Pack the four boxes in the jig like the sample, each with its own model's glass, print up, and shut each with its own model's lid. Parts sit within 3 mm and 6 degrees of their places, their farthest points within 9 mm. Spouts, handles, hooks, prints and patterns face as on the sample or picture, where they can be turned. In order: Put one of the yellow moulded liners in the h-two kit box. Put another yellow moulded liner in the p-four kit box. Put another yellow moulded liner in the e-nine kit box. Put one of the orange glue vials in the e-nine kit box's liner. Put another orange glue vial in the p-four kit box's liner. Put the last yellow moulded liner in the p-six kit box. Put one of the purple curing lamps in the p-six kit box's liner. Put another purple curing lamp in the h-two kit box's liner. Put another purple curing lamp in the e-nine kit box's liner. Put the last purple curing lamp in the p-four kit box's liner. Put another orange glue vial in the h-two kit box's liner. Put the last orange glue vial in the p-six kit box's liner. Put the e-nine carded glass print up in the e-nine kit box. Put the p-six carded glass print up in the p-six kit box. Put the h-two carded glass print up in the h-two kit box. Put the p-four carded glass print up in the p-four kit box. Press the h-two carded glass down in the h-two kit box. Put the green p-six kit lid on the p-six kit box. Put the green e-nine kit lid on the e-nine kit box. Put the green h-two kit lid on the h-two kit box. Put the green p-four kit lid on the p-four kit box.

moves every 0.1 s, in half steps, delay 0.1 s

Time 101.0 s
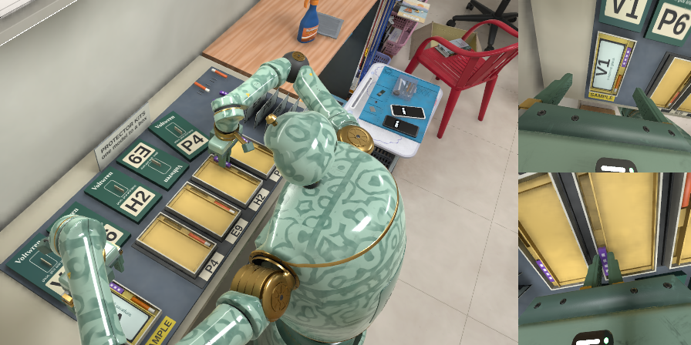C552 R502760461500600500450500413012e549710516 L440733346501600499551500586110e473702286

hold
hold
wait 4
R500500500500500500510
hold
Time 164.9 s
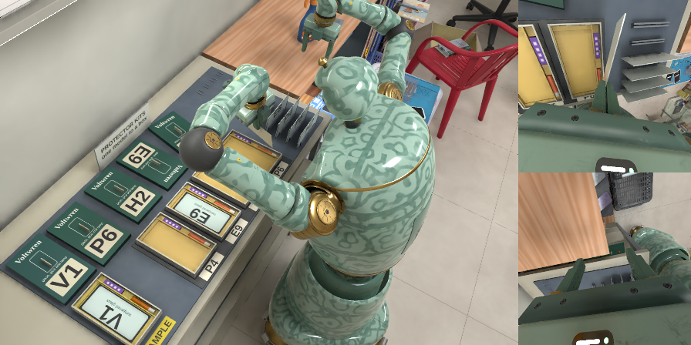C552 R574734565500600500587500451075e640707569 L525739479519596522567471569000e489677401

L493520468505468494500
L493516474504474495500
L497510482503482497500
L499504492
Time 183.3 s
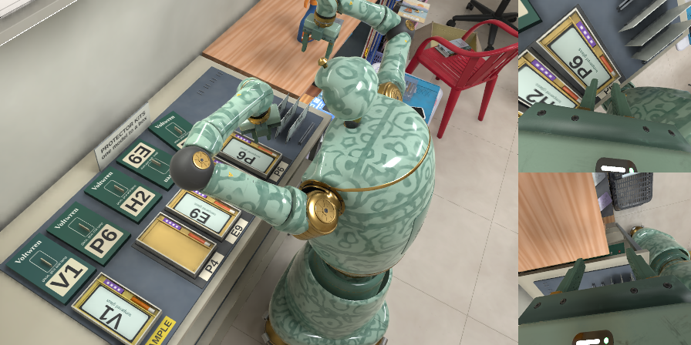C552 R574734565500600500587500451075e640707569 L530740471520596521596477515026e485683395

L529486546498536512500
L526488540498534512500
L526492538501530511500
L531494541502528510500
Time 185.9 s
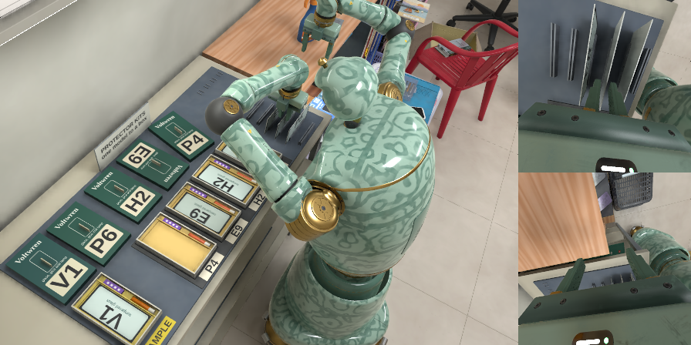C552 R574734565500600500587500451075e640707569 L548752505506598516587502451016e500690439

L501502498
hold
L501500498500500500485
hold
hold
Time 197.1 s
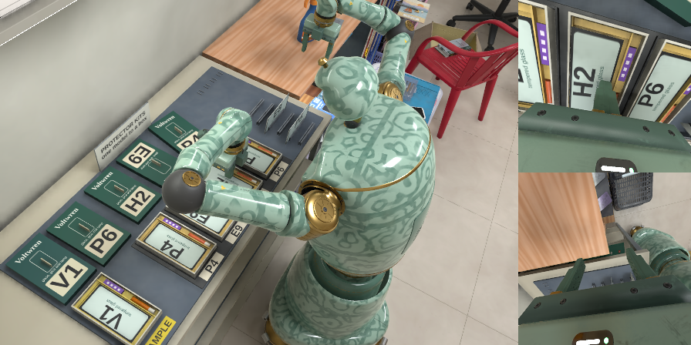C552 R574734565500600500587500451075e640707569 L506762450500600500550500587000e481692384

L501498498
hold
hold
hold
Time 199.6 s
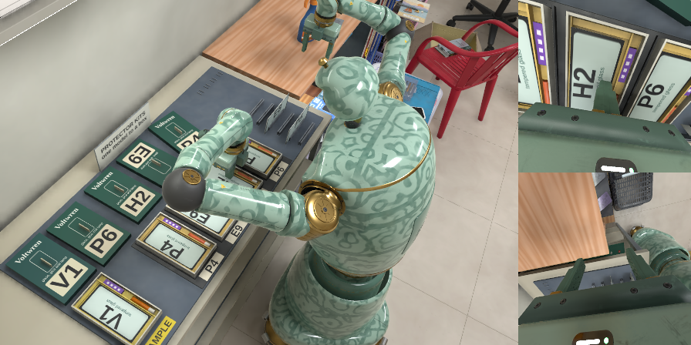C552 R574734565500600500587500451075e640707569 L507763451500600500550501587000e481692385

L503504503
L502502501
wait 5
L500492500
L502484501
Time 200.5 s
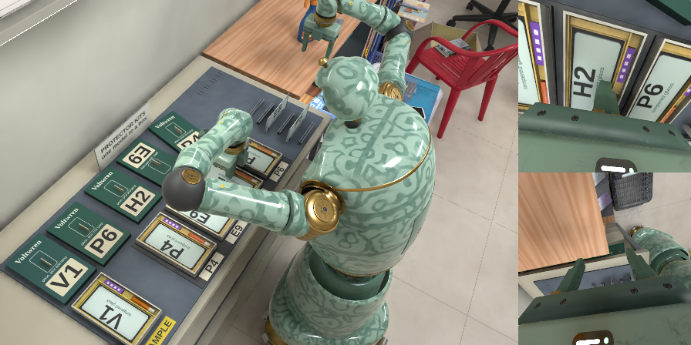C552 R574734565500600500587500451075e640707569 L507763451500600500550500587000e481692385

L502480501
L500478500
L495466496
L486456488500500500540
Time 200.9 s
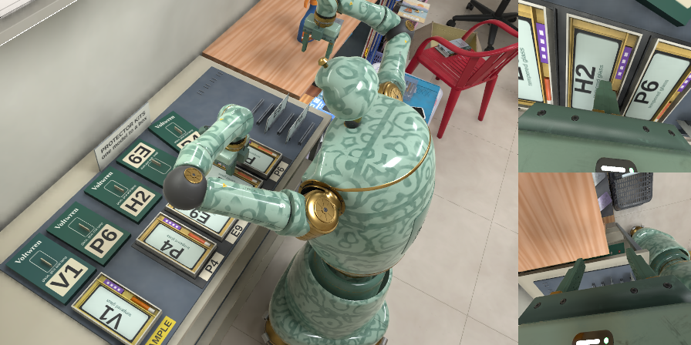C552 R574734565500600500587500451075e640707569 L507759451500600500550500587000e482689385

L458466472500500500540
L426484454500500500540
L409494444500498500516
L408496441
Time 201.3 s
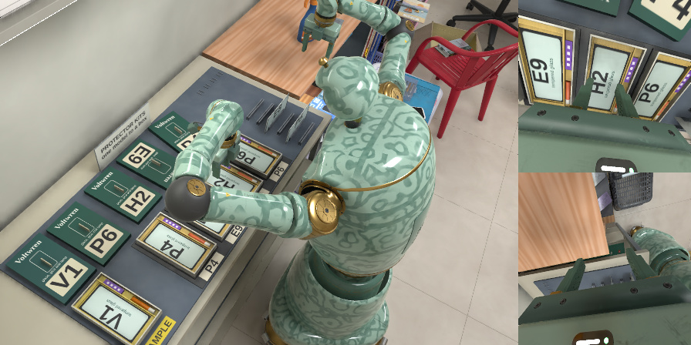C552 R574734565500600500587500451075e640707569 L498753446500600501550499587040e484689375

L408496441
L407496440
L406496441497500500500
L407496443
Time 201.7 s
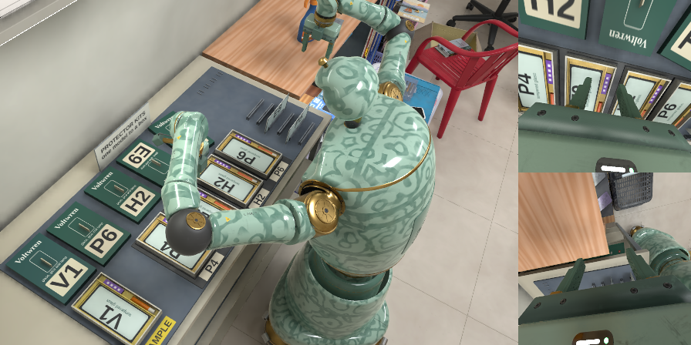C552 R574734565500600500587500451075e640707569 L477752433501600501549499587047e486696361

L407496443
L406496441
L406494441
L406496441
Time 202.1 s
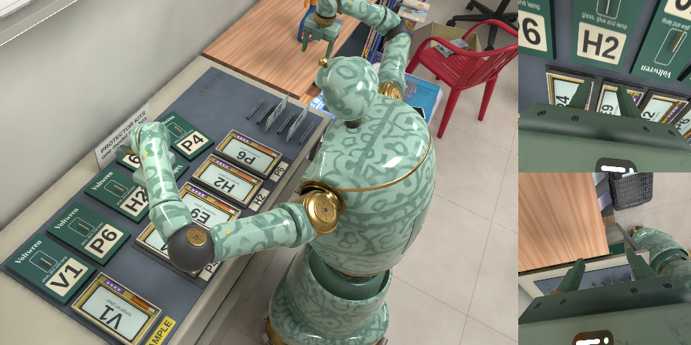C552 R574734565500600500587500451075e640707569 L456751421501600501549499587047e487700355

L406498441
L407498443
L410504445
L418510449
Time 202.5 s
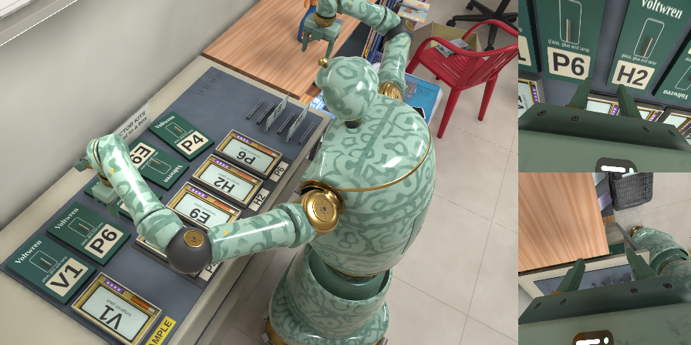C552 R574734565500600500587500451075e640707569 L436750408501600501549499587047e486703357

L430512456
L443512465
L461508478
L478504486
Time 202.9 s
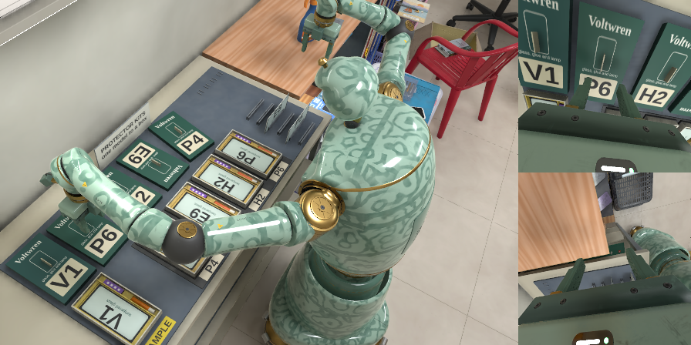C552 R574734565500600500587500451075e640707569 L420753399501600501549499587047e483705363

L490502494499498502500
hold
hold
L500498500
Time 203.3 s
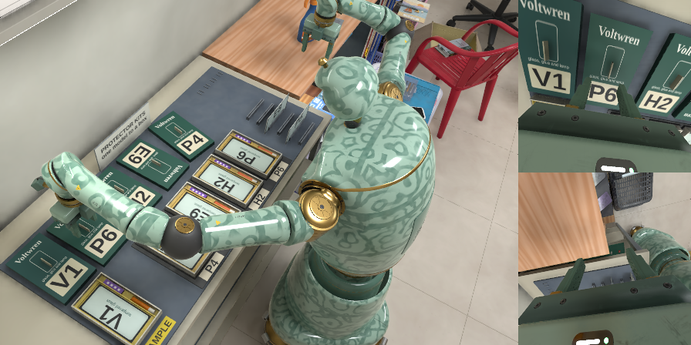C552 R574734565500600500587500451075e640707569 L417753397500600500548499588047e482706365

hold
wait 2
L496508507500500500470
L494518513
L493520515
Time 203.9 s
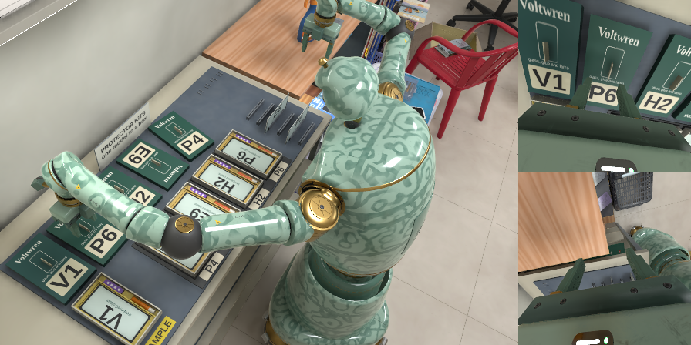C552 R574734565500600500587500451075e640707569 L416754397500600500548500588032e481706366

L494516510
L496518505
L500524500
L501524498
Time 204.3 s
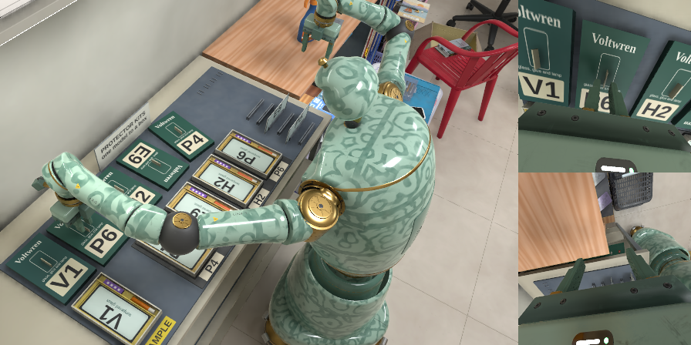C552 R574734565500600500587500451075e640707569 L415758400500600500548500588017e480708369

L500520500
hold
hold
L501498498
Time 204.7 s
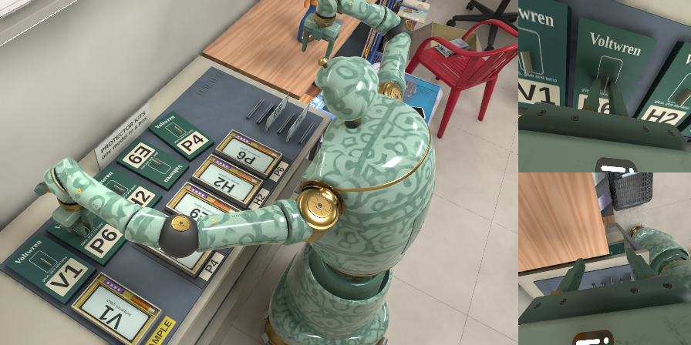C552 R574734565500600500587500451075e640707569 L415763400500600500548500588017e480710368

L501500498500500500484
hold
hold
hold
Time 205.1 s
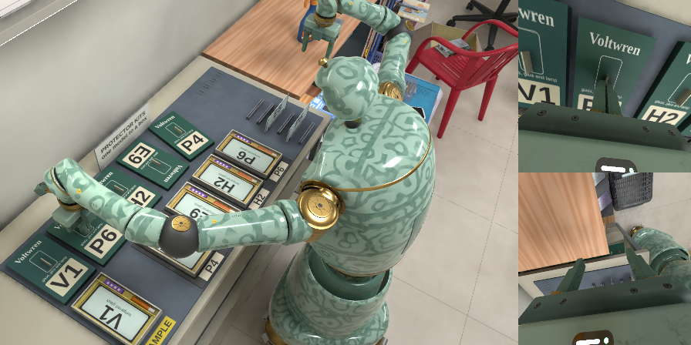C552 R574734565500600500587500451075e640707569 L415763400500600500548500588001e480710368

L502486501
L502462501
L519450511
L554456529e517468467
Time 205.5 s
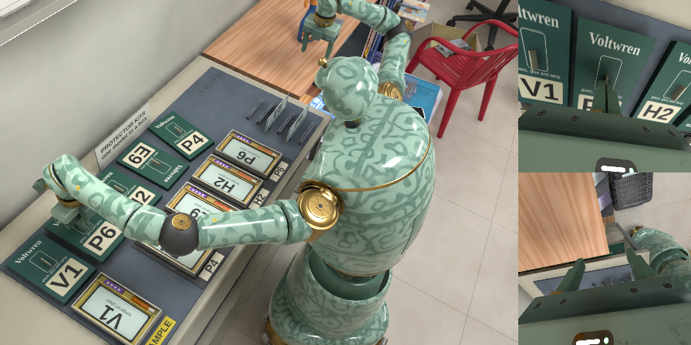C552 R574734565500600500587500451075e640707569 L415758400500600500548500588001e480709368

L579470543
L591482550500500500500
L594490553
L598494554
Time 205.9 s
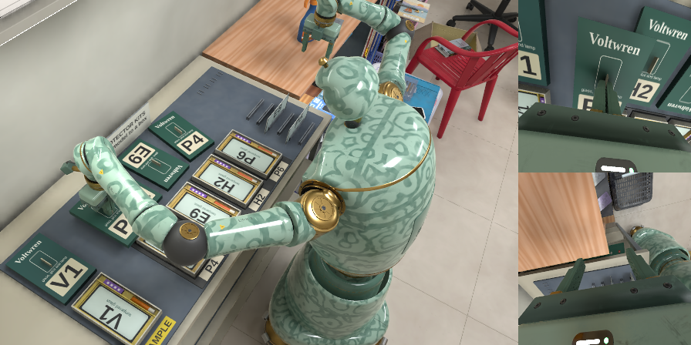C552 R574734565500600500587500451075e640707569 L432752410499600500548501587001e484703360

L598496554501500498500
L597496556
L597496556
L597496556
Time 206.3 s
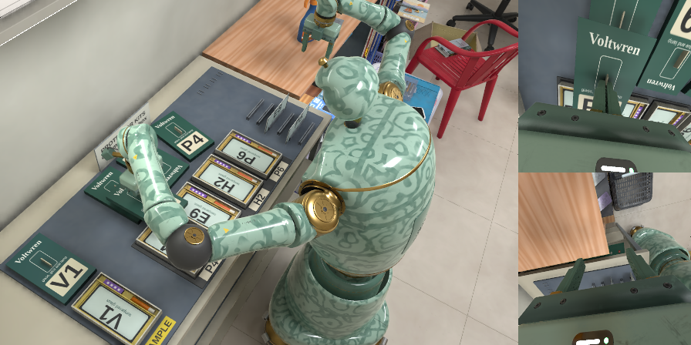C552 R574734565500600500587500451075e640707569 L453751422499600500548501587001e486701357

L597496556
L600496555
L600496555
L597496556
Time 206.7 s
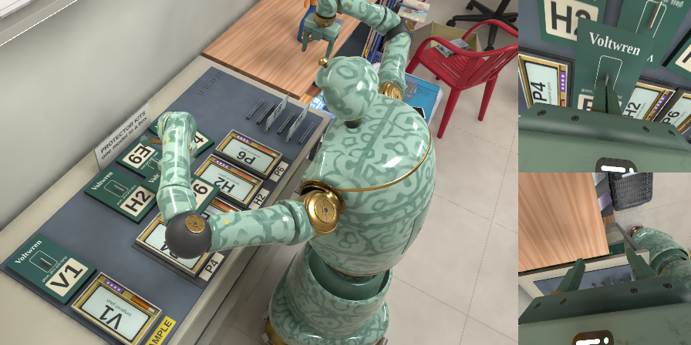C552 R574734565500600500587500451075e640707569 L475751433499600499548501588001e486697361

L597496556501502498500
L599496557
L599498557
L599498557
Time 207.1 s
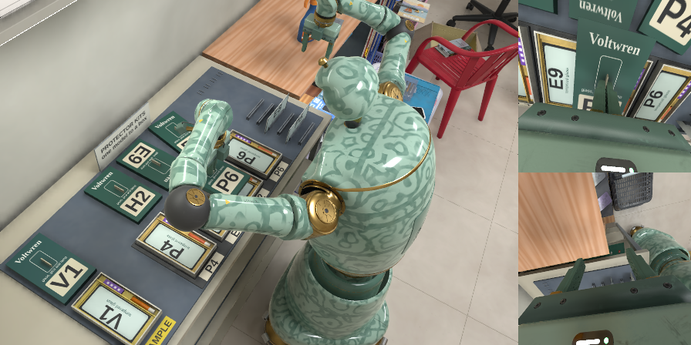C552 R574734565500600500587500451075e640707569 L496750445499600499549501587001e484690372

L595500554
L592506552
L583510547
L570512538
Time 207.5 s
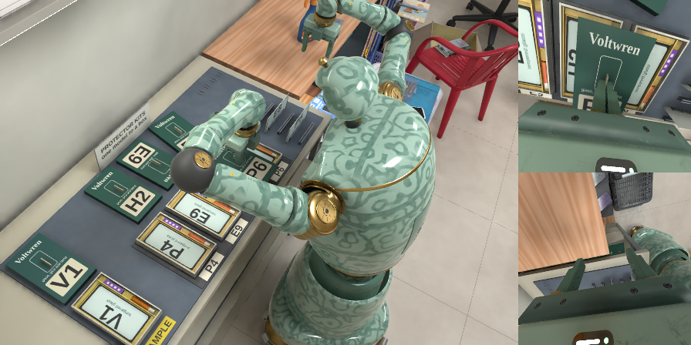C552 R574734565500600500587500451075e640707569 L516751457499600499549501587001e485682391

L551512527
L533508517
L518504510
hold
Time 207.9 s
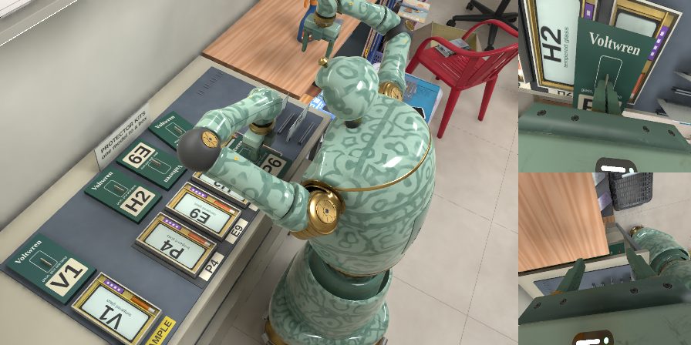C552 R574734565500600500587500451075e640707569 L525753462500600499549501587001e488680403

L503498503
L502498501
hold
hold
hold
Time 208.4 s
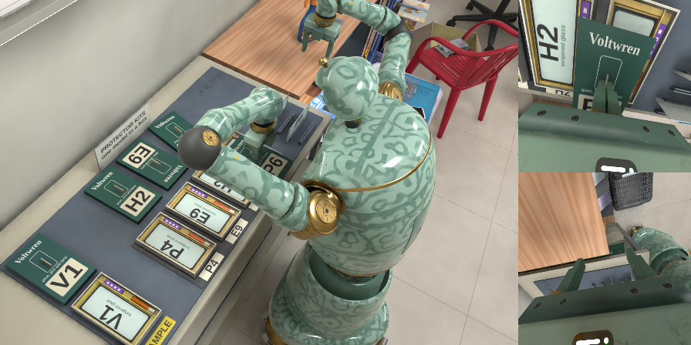C552 R574734565500600500587500451075e640707569 L526753462500600499549500587001e488680404

hold
L494500513504500501500
L484502528507500501500
L481502539506500500500
L478502542507500498500
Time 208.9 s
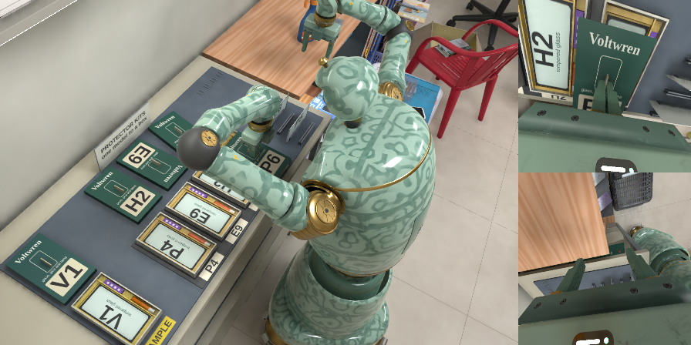C552 R574734565500600500587500451075e640707569 L523754467500600503549498587001e487681404

L482502537508500499500
L487502525
L494508513503500503500
L499512504502500501500
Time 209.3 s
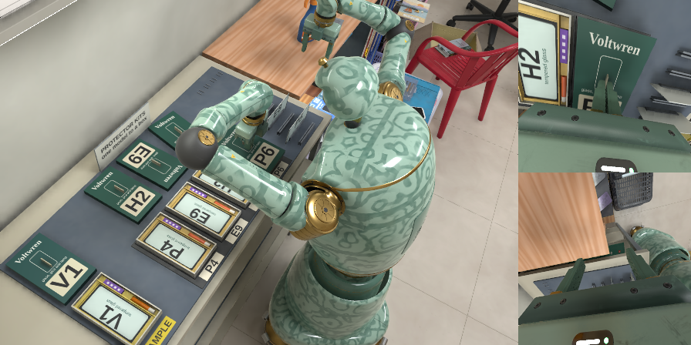C552 R574734565500600500587500451075e640707569 L519755474501600507549494587001e486684407

L499508504
L497504510
L499504510494500500500
L500504506489500501500
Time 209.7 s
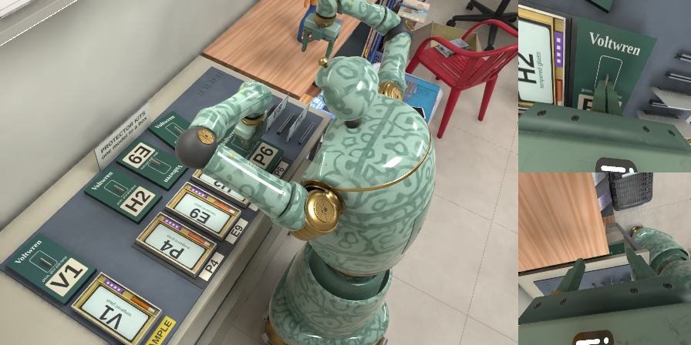C552 R574734565500600500587500451075e640707569 L519757475501600506549494587001e486685409

L500506503490500502500
L499506502
L500506497
L501504496
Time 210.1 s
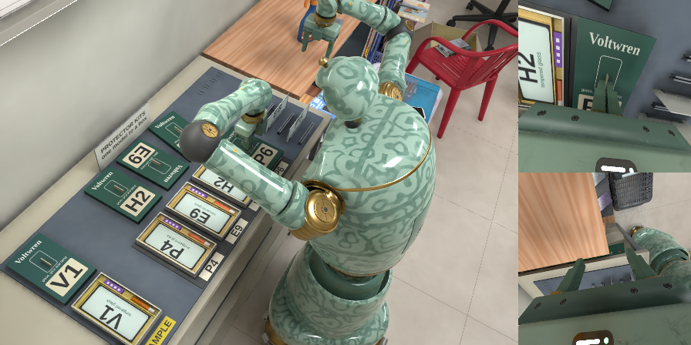C552 R574734565500600500587500451075e640707569 L519758476500600500549500587001e487685413

hold
hold
hold
L501506498
L501512498
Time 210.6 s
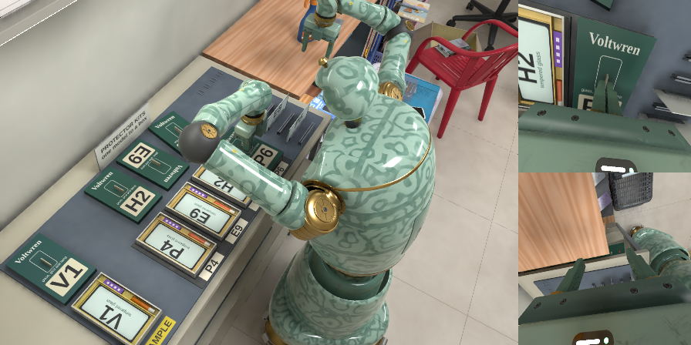C552 R574734565500600500587500451075e640707569 L519758475500600501549499587001e487685413

L501516498
L501516498
L501514498
hold
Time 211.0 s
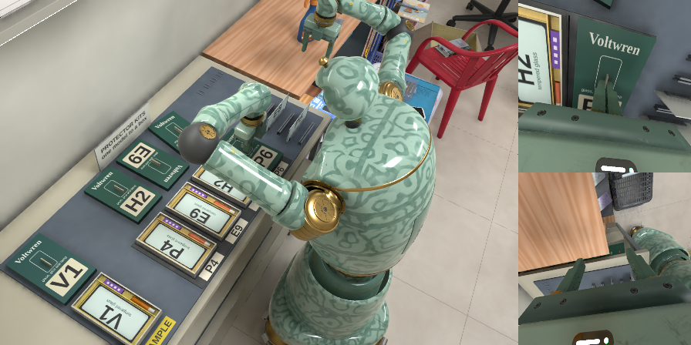C552 R574734565500600500587500451075e640707569 L519760475501600500549499587001e486686413

hold
L501506498
L501502498502500501523
L501500498
hold
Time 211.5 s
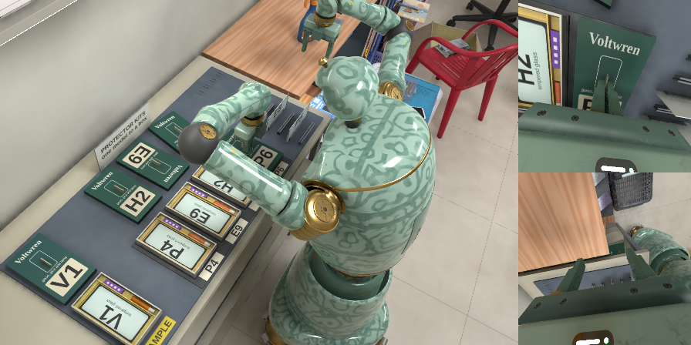C552 R574734565500600500587500451075e640707569 L519760475501600501549499587019e486686413

hold
L500496500
L498476499
L488456495
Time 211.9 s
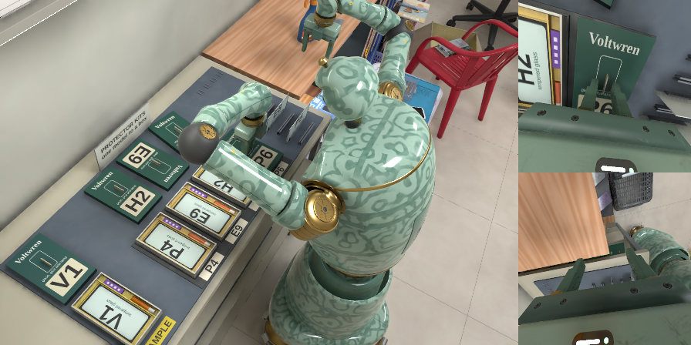C552 R574734565500600500587500451075e640707569 L519760475500600501549499587024e487686413

L455460485
L421476476498500499522
L401488469
L399492467499500502500
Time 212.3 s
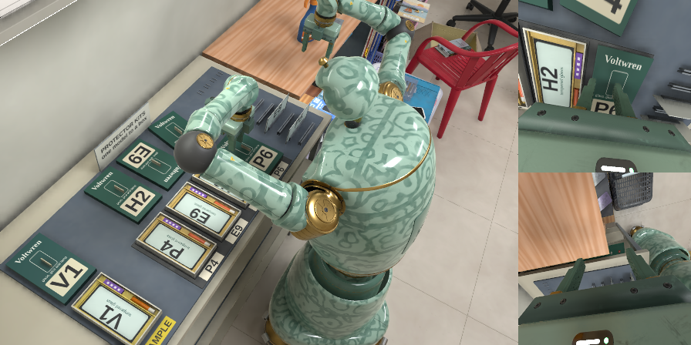C552 R574734565500600500587500451075e640707569 L507752472501600501549499587046e485684405

L399490467
L398490466
L398494466
L399496467499500502500
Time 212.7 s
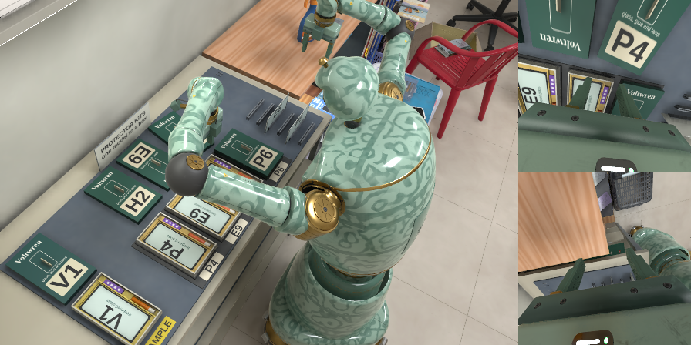C552 R574734565500600500587500451075e640707569 L484750465501600501549499587046e482689393

L402500470
L408506472
L424512475499500502500
L440512481
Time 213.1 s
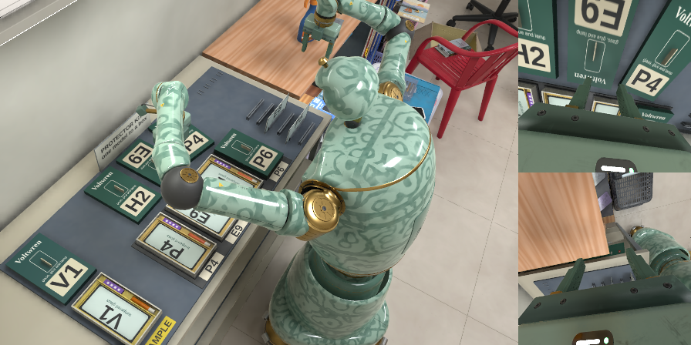C552 R574734565500600500587500451075e640707569 L464751458501600500549499587046e480694388

L461508488
L477504493
L490502497
hold
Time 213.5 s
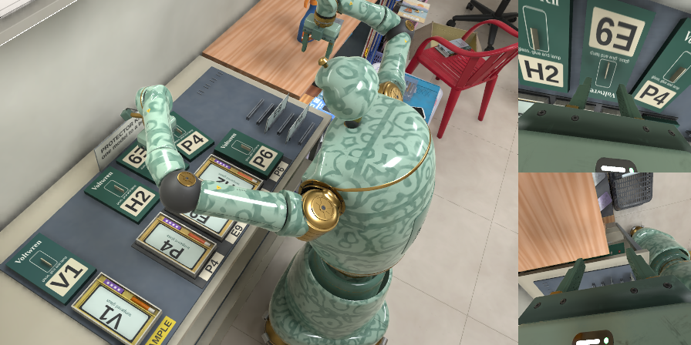C552 R574734565500600500587500451075e640707569 L456753456500600500549500587046e479697387

hold
hold
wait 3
L497508503500500500470
L492518506
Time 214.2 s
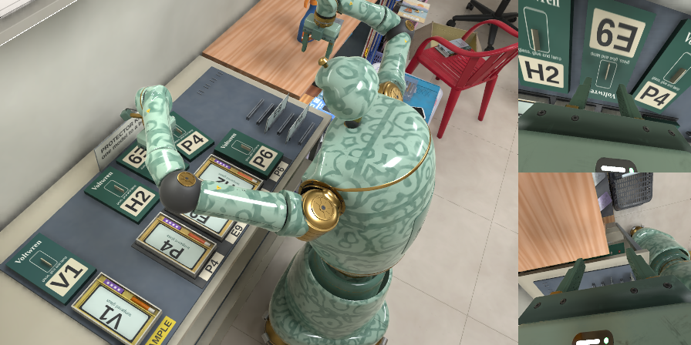C552 R574734565500600500587500451075e640707569 L455753456500600500549500587046e479697387

L492520506
L493518505
L496520502
L499524502
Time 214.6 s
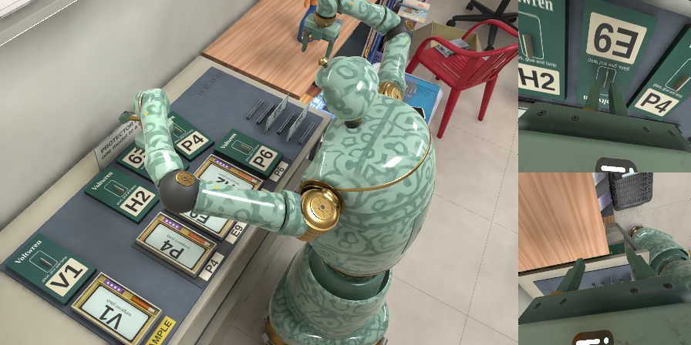C552 R574734565500600500587500451075e640707569 L454758457500600500549500587016e479700389

L500524500
L501520498
L501510498
hold
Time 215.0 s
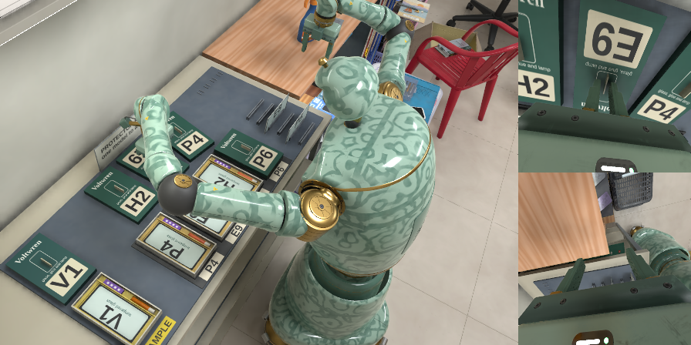C552 R574734565500600500587500451075e640707569 L453763457500600500549500587016e478702389

hold
L501498498500500500484
hold
hold
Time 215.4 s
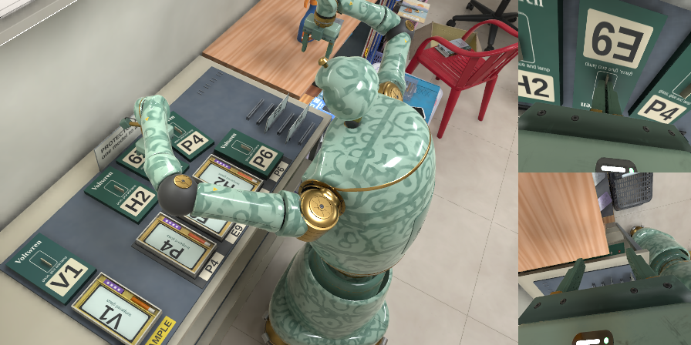C552 R574734565500600500587500451075e640707569 L453763457500600500549500587002e478703389

hold
L502496501
L502476501
L501450498
L503424497500504500500
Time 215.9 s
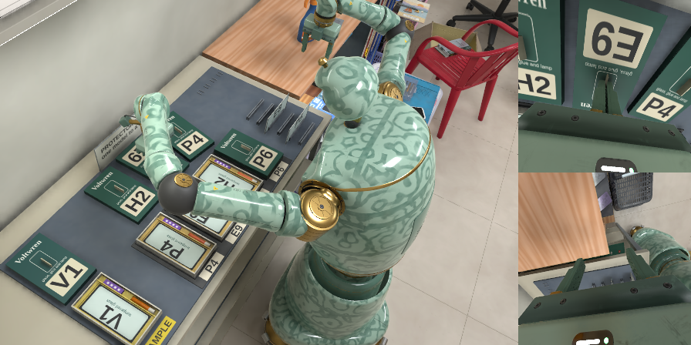C552 R574734565500600500587500451075e640707569 L454760458500600500549500587001e478702389

L505408497500510500500
L507408495500514500500
L508418494500516500500
L508438494500520500500
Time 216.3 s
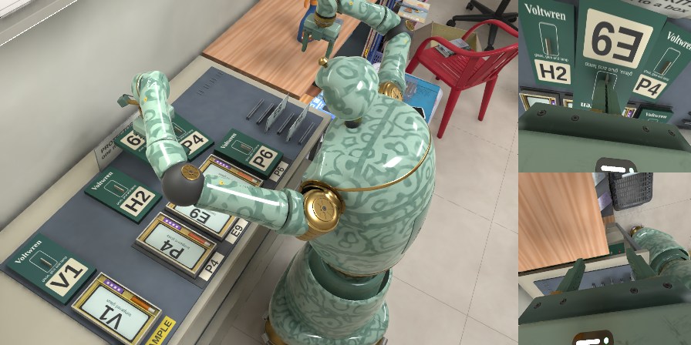C552 R574734565500600500587500451075e640707569 L454741457500600500556500583001e481693389

L509458492500526500500
L511476491498532499500
L512486489500536500500
L513496490500536500500
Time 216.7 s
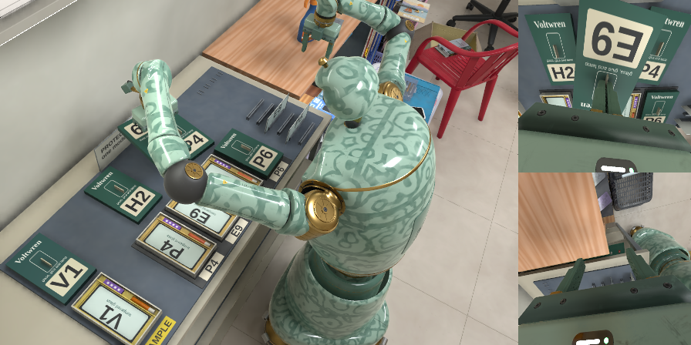C552 R574734565500600500587500451075e640707569 L456733455500600500573500569001e482689388

L515502489500536500500
L515504489500536500500
L513506488498536499500
L512506489498536499500
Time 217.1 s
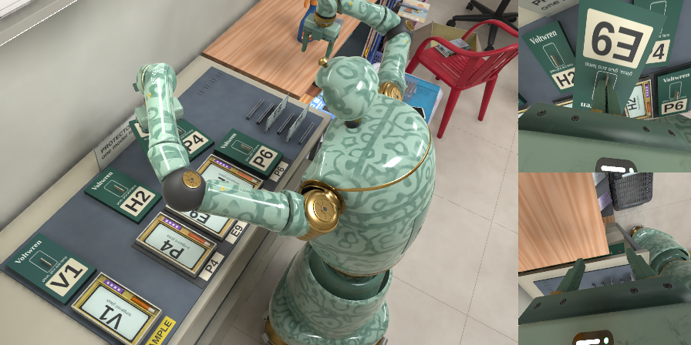C552 R574734565500600500587500451075e640707569 L459733453500600500589500546001e481691385

L513508490500536500500
L515510489500536500500
L515510489500536500500
L514510486500536500500
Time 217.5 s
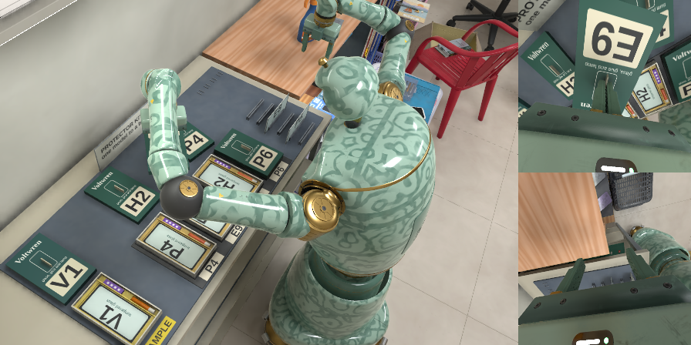C552 R574734565500600500587500451075e640707569 L462735450500600500598500519001e481694382

L516510487500536500500
L515510489500536500500
L512510489498536499500
L511508491498536499500
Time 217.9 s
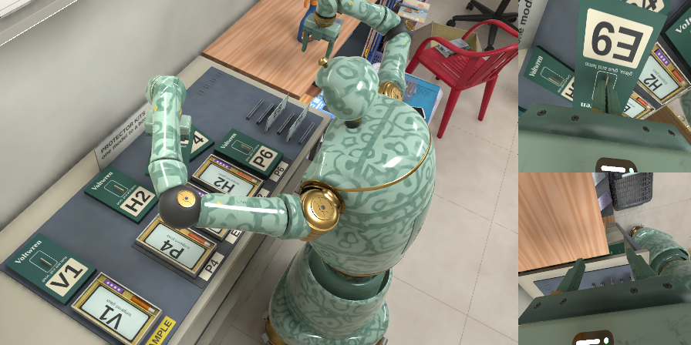C552 R574734565500600500587500451075e640707569 L465738448500600500600500492001e480698379

L513508490500538500500
L513506490500538500500
L512508489500536500500
L512508489500536500500
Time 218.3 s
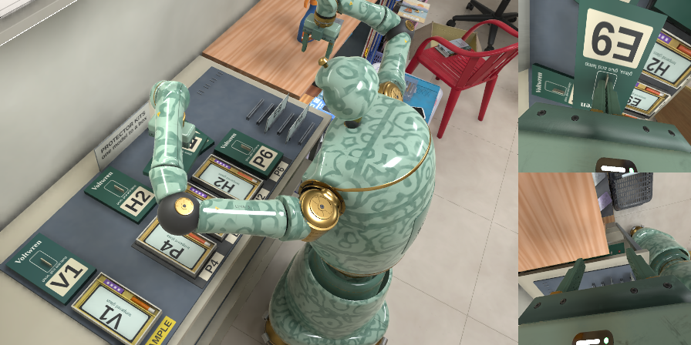C552 R574734565500600500587500451075e640707569 L468740446500600500593500463001e479701377

L513510490500536500500
L513508490500536500500
L515510489500536500500
L515510489500536500500
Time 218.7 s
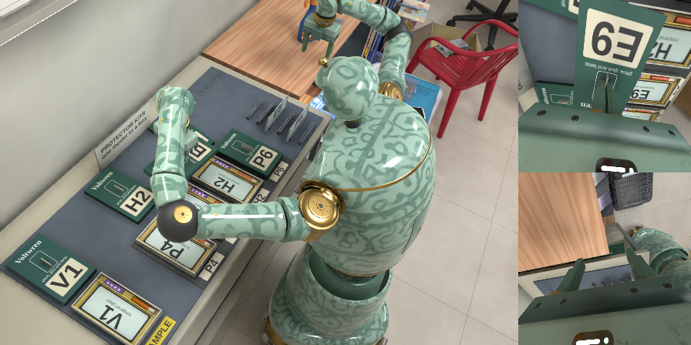C552 R574734565500600500587500451075e640707569 L470742444500600500579500439001e479705374

L513510488498536499500
L512508489498536499500
L513508490500538500500
L515508489500538500500
